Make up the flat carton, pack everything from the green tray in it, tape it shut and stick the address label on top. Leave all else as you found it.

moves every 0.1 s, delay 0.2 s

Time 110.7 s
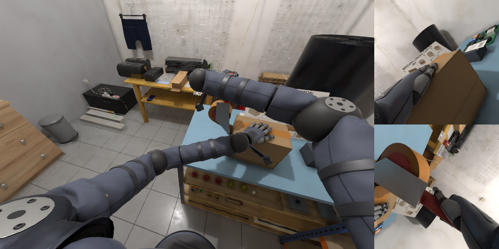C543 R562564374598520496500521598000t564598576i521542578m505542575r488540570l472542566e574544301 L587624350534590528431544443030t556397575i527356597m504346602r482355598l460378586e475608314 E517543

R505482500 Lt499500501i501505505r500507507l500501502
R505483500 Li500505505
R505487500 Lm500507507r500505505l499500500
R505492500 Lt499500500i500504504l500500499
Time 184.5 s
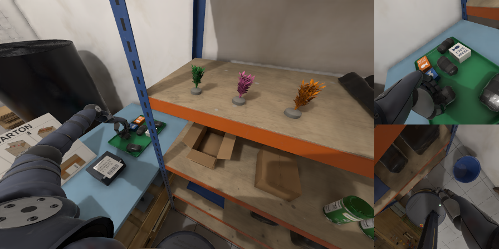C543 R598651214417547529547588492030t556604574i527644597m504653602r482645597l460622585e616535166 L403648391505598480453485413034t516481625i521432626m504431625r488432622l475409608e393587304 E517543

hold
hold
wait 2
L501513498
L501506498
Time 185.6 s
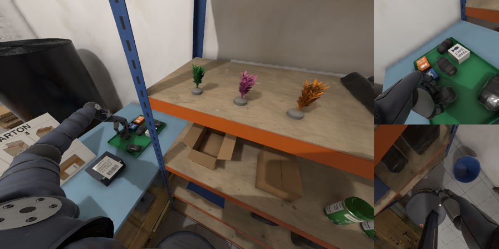C543 R599650213417547529547588492030t556604574i527644597m504653602r482645597l460622585e617535164 L404645389505597476452481414026t515475624i521435625m504432625r488433622l473412609e393585302 E517543

L499461495498502500500t499500501i500502501m500503501r499504500l499505500
L500482498t499501501i500502501m500503501l500507500
L500497499499500500500t500499501i500504500m500504500r500504500l500506500
Li500505500m500505500r500504500l500506500
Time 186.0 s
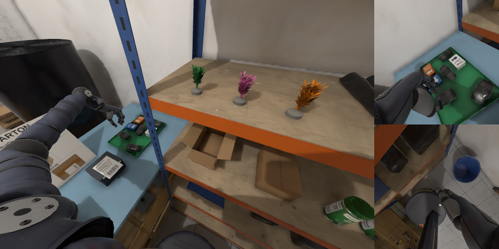C543 R598650214417547529547588492030t556604574i527644597m504653602r482645597l460622585e617535165 L403625387504597474450479416018t515470623i521438625m504435625r488435621l472412609e389578302 E517543

Lt500497500i500505500m500505500r500504500l500506500
Lt500496500i500505500m500505500r500504500l500506500
R500500500 L500500500t500496500i500505500m500505500r500504500l500506500
Lt500496500i500505500m500505500r500504500l500506500
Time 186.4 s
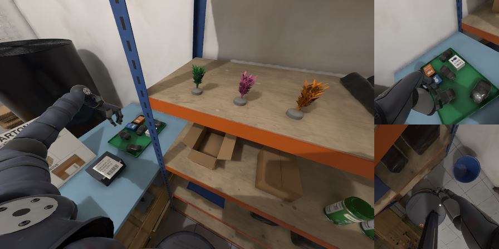C543 R598650213417547529547588492030t556604574i527644597m504653602r482645597l460622585e617535165 L403624386504596473450479416012t515469624i521443626m504441625r487441621l472421609e389578302 E517543

Lt500496500m500505500r500504500l500506500
Lt500498500i500501500m500502500r500502500l500508500
L499500501501499500500t500508500i500484501m500488500r500488500l500503500
L497501504502498499500t500517500i500475501m500477500r500481500l500493500
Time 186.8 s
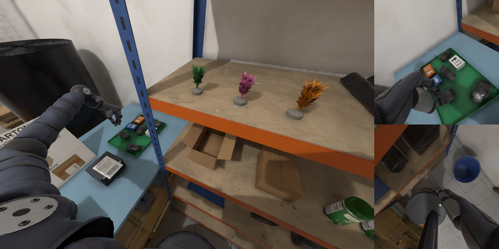C543 R598650213417547529547588492030t556604574i527644597m504653602r482645597l460622585e617535164 L403624386504596473450479416001t515464624i521449626m504447625r487446621l472428609e389578302 E517543

L495503507504497498500t500524500i500474500m500476500r500477501l500484500
L492504510506495497500t500522500i500478499m500478500r500478500l500483501
L492504510506495497500r500486500l501490500
L494503508505496497500t500506500i500494499r500492500
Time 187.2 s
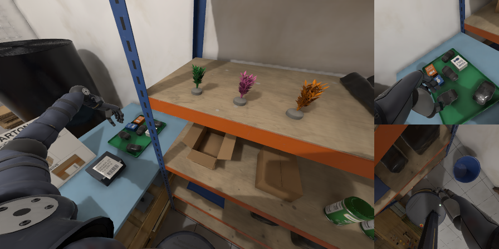C543 R598650213417547529547588492030t556604574i527644597m504653602r482645597l460622585e617535165 L402624388506597476452481414029t515475625i521430627m504431626r487432621l472427609e388578302 E517543

L497502505l500498499
hold
Ll500498500
hold
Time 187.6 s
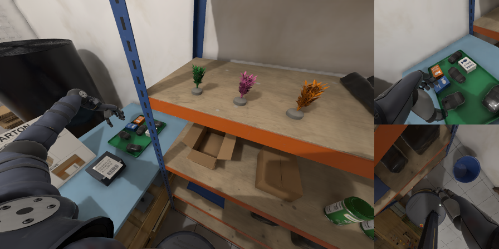C543 R598650213417547529547588492030t556604574i527644597m504653602r482645597l460622585e617535165 L399626392511598484457490410064t515493625i521414626m504414625r487414622l473413609e389579301 E517543

hold
L501505499
L503512497500501500500
L505520496500502500500
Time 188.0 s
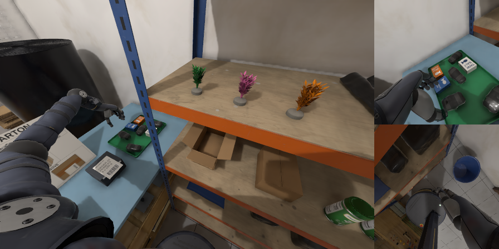C543 R598650213417547529547588492030t556604574i527644597m504653602r482645597l460622585e617535165 L399626392511598484457490410064t515493625i521414625m504414625r487413622l473411609e389579301 E517543

L506529494500502500500
L507533494500502500500
L506532494500502500500
L505529495500502500500
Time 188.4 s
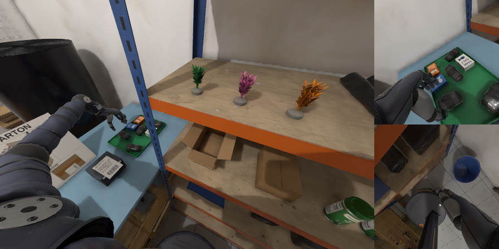C543 R598650213417547529547588492030t556604574i527644597m504653602r482645597l460622585e617535165 L401635390511598483455490411064t515493625i521414625m504414625r487413622l473411609e389582300 E517543

L503525497
L501519499
L500514500
L500510500
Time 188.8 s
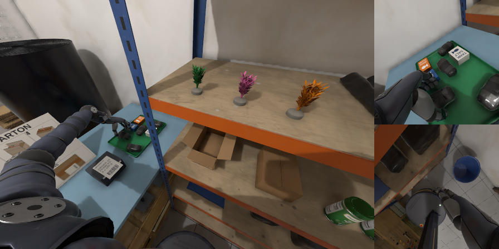C543 R598650213417547529547588492030t556604574i527644597m504653602r482645597l460622585e617535165 L403646388510598483453490413064t515493625i521414625m504414625r487413622l473411609e390588299 E517543

hold
hold
Li500501500m500501500
Lt500496500i500505500m500505500r500504500l500504500
hold
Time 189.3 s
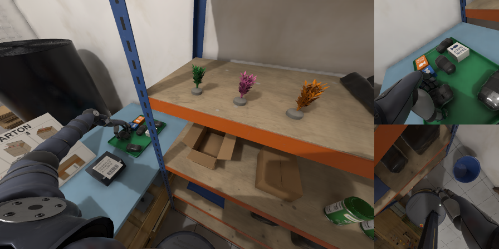C543 R598650214417547529547588492030t556604574i527644597m504653602r482645597l460622585e617535165 L403652388510598483453490413063t515493625i521414625m504414625r487413622l473411609e391589299 E517543

Lt500496500i500505500m500505500r500505500l500504500
Lt500496500i500505500m500505500r500505500l500504500
Lt500496500i500505500m500505500r500505500l500504500
Lt500496500i500505500m500505500r500505500l500503500
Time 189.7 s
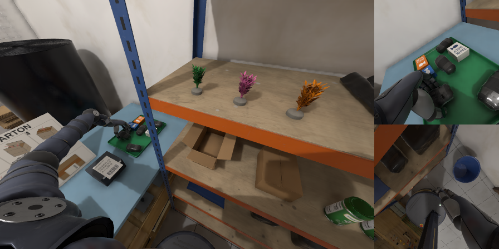C543 R598650213417547529547588492030t556604574i527644597m504653602r482645597l460622585e617535165 L403652388510598483453490413054t515489625i521420625m504420625r487418622l473416610e392589299 E517543

Lt500496500i500505500m500505500r500506500l500503500
Lt500496500i500505500m500505500r500506500l500503500
Lt500496500i500505500m500505500r500506500l500503500
Lt499500500i500505500m500505500r500506500l500503500
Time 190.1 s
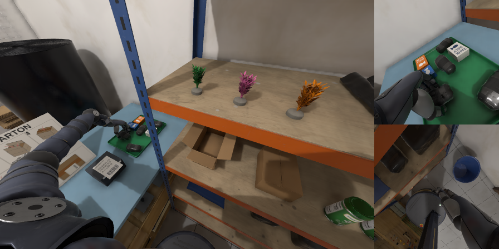C543 R598650213417547529547588492030t556604574i527644597m504653602r482645597l460622585e617535165 L403652388510598483453490413043t515484625i521426625m504426625r487425622l473421610e392589299 E517543

Lt500495499i500502499m500501499r500505500l500508500
Lt501486498i500505499m500502499l500508500
Lt501476495i500508498m500503499r500503499
Lt501477495i499510498m500504499r501504499
